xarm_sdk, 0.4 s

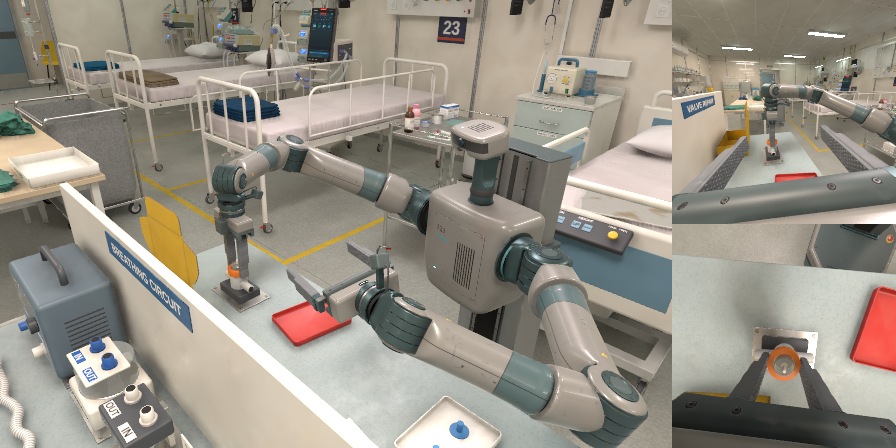R 663 -274 84, 0 0 -100, -15 99 0, 54. L 604 97 280, -1 -100 -7, -99 0 15, 128. Base. Camera 996 792 755, -47 -77 -44, -86 52 1
right.set_servo_cartesian([662.5, -273.8, 84.2, -179.9, 0.1, -171.2])
right.set_gripper_position(360)
left.set_servo_cartesian([604.5, 97.1, 279.6, 115.5, -80.7, -25.8])
left.set_gripper_position(850)
base.move(0.0, 0.0, 0.0)

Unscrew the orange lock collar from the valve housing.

right.set_servo_cartesian([662.8, -274.3, 84.0, -179.8, -0.1, -155.6])
right.set_gripper_position(290)
left.set_servo_cartesian([604.8, 97.0, 279.6, 115.8, -80.7, -26.0])
base.move(-0.2, 0.2, 0.0)
